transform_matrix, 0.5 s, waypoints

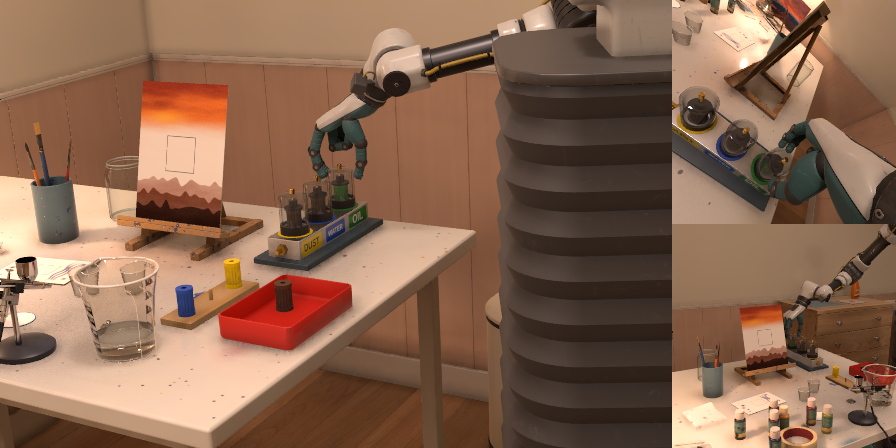R 389 -524 838, -1 0 -100, 93 -36 0, 48, tips 15 15 124, 23 79 126, 6 78 125, -10 40 65, -21 39 59. Base. Camera 205 1306 1338, 10 -95 -31, -99 -9 -6
matrix: 0.361 0.932 -0.006 0.389 0.932 -0.361 -0.004 -0.524 -0.006 -0.004 -1.000 0.838; gripper: 0.048; thumb: 0.015 0.015 0.124; index: 0.023 0.079 0.126; middle: 0.006 0.078 0.125; ring: -0.010 0.040 0.065; little: -0.021 0.039 0.059
base: 0.000 0.000 0.000

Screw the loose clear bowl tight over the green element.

matrix: -0.270 0.963 -0.004 0.389 0.963 0.270 -0.006 -0.526 -0.004 -0.005 -1.000 0.838; gripper: 0.049; thumb: 0.014 0.014 0.124; index: 0.023 0.078 0.125; middle: 0.006 0.079 0.125; ring: -0.010 0.040 0.066; little: -0.021 0.039 0.060
base: 0.000 0.000 0.001
